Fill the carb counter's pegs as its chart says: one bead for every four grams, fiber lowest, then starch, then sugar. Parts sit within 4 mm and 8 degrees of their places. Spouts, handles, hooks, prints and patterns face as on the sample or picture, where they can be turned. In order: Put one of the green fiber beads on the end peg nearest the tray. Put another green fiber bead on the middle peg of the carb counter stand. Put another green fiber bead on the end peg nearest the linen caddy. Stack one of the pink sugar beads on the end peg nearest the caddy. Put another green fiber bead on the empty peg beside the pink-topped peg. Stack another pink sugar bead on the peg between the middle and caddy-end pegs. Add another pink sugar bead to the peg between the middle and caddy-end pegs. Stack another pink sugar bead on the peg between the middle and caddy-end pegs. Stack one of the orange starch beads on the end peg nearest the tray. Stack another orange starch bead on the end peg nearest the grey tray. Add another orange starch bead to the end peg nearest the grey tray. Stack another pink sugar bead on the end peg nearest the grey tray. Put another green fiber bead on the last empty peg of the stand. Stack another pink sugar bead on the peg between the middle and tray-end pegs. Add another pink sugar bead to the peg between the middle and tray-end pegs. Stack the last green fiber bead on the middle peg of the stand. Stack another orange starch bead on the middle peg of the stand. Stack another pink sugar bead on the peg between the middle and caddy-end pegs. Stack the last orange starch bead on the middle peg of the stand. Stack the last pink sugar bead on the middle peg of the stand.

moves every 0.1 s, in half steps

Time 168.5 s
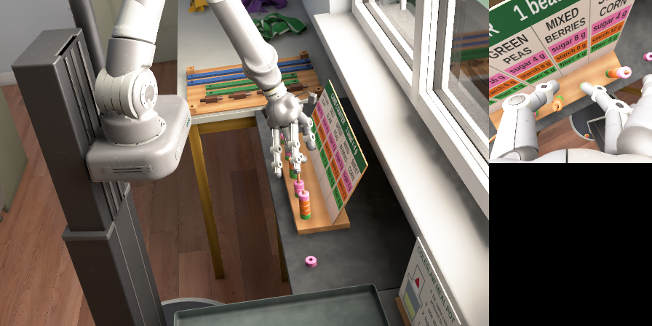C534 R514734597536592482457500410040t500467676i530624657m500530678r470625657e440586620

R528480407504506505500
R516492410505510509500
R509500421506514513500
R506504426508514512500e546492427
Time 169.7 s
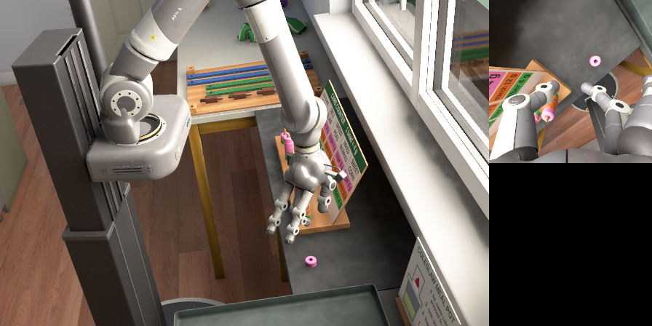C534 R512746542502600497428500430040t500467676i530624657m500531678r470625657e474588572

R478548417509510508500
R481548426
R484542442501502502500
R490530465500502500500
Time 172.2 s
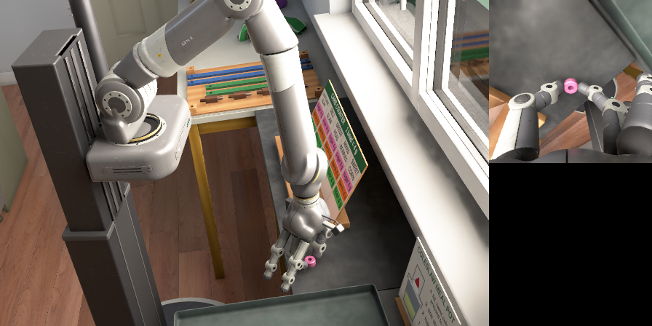C534 R508765526500600500426500433023t500476676i530617663m500523678r470615665e485602549

R482452532t500506498i500492506r500492505
R471438552i500492505r500492505
R465434566500498500500i500492505
R461436575500494500500i500492505r500493504
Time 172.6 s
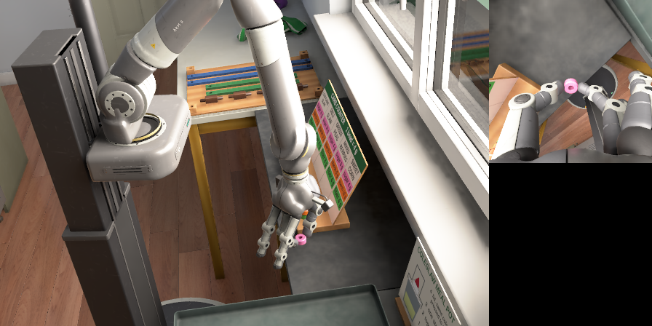C534 R502752537500600500426500433023t500477676i530607670m500523678r470606671e476590559

R463440581501488502500i500492505
R467446588501484502500i500492504r500494503
R473456595501482502500
R480466599501480502500
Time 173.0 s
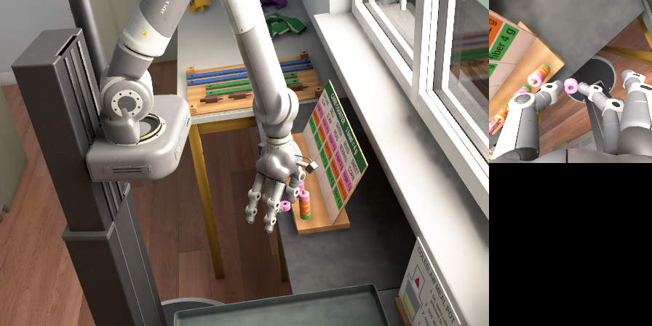C534 R495740556500600500434500425023t500477676i530598675m500523678r470599675e463579574

R492476602501480502500i500496501r500497501
R503484607500480500500
R514488606500480500500r500497501
R520490607501480502500
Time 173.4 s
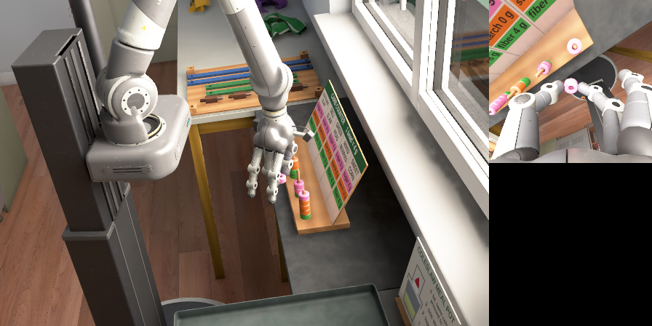C534 R495736579500600500446500416023t500477676i530594676m500523678r470596676e454577588

R526492605501480502500
R529494602500484500500
R530494600502490499500e494512539
R528494590
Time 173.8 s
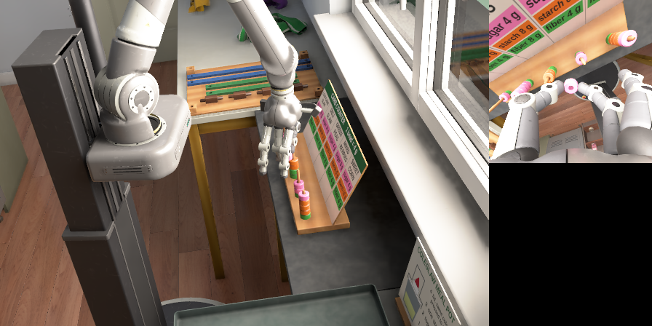C534 R501734602499600499456499410023t500477676i530594676m500523678r470595676e452580600

R522498562502498499500
R513500538
R505500517
R502498506
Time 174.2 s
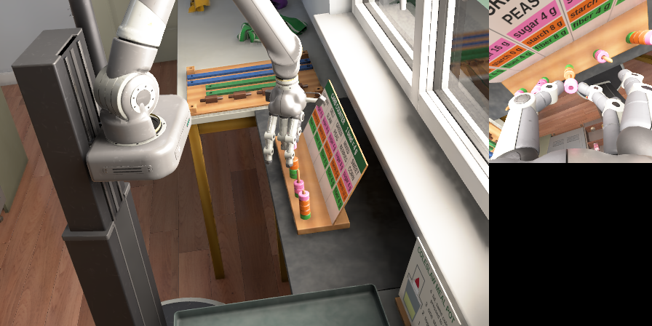C534 R504734612500600499457499410023t500477676i530594676m500523678r470595676e451582605

hold
hold
hold
R502510501
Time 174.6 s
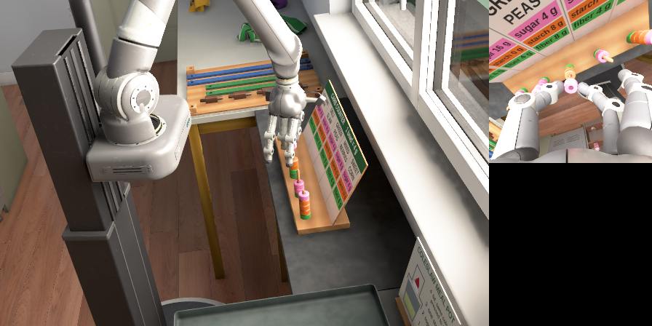C534 R504734612500600500457500410023t500477676i530594676m500523678r470595676e451582604

R503518503
R503522503
R500524500
R499526498
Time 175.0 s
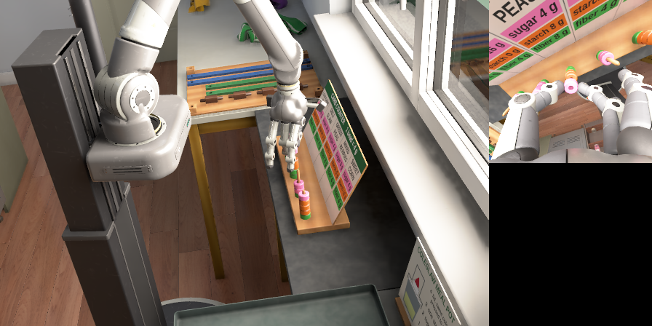C534 R504739612500600500457500410023t500477676i530594676m500523678r470595676e455584606

R500526500t500504498m500493498
R500522500t500501500m500498500
R500516500t500499500m500501500
R500508500t500498500m500502500
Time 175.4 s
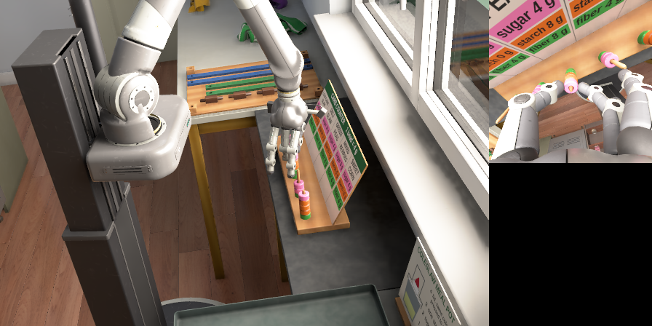C534 R504744612500600500457500410026t500476676i530594676m500525678r470595676e458587607

R500502500t500497500m500503500
Rt500495500m500504500
Rt500493500i500514493m500506500r500514492
Ri500517491m500504500r500517491
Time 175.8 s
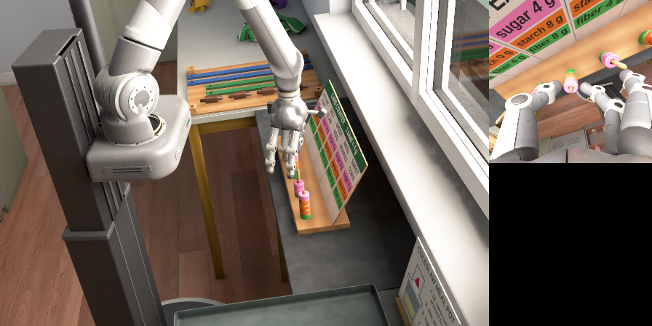C534 R505744612500600500457500410036t500470676i530600673m500529678r470601673e459588607

Ri500521488r500517490
R500494500i500515490r500515490
R498482499i500512491r500513490
R489464499t500491500i500509493m500508500r500511492
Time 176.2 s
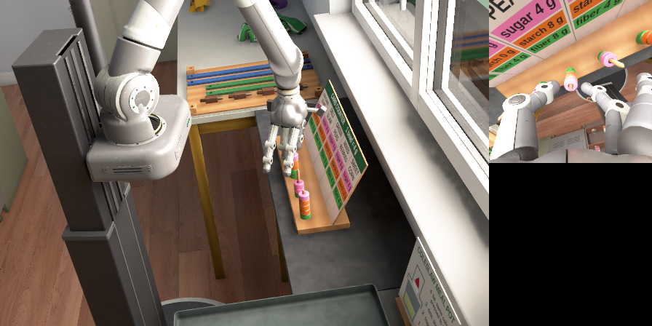C534 R504741612500600500457500410040t500468676i530619661m500531678r470620661e457586607

R476446496t500483500i500507495m500517500
R459434495t500476500m500524500
R445432495r500501499
R438436495
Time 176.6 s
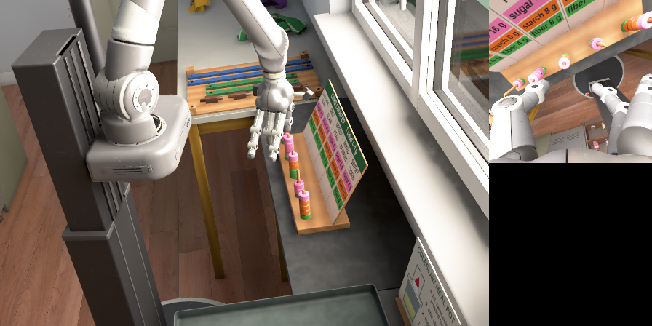C534 R494727611500600500457500410083t500446676i530623658m500553679r470624657e444576601

R441442496i500501499
R455456496i500502498
R472472497
R485486498t500499500
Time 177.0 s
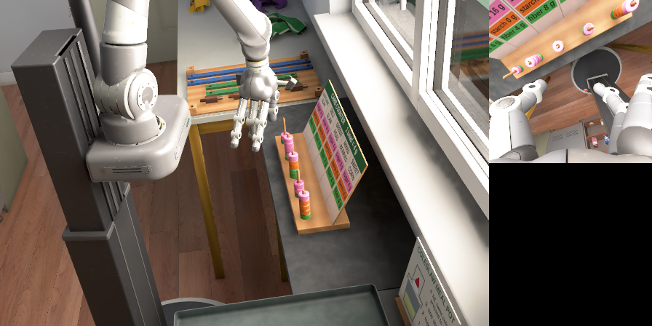C534 R486718611500600500457500410089t500443676i530623659m500555678r470625657e431570593

hold
hold
hold
hold
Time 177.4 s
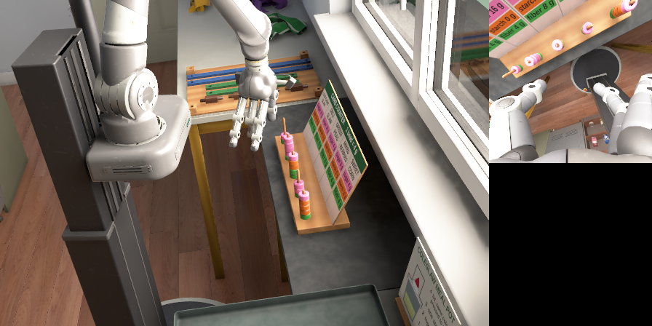C534 R485718611500600500457500410089t500443676i530623659m500555678r470625657e430569592

hold
hold
hold
hold
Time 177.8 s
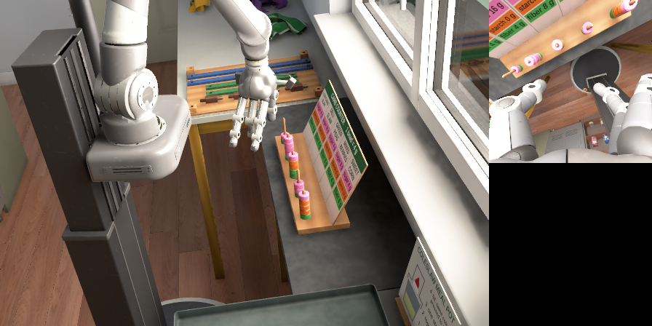C534 R485718611500600500457500410089t500443676i530623659m500555678r470625657e430569592

hold
hold
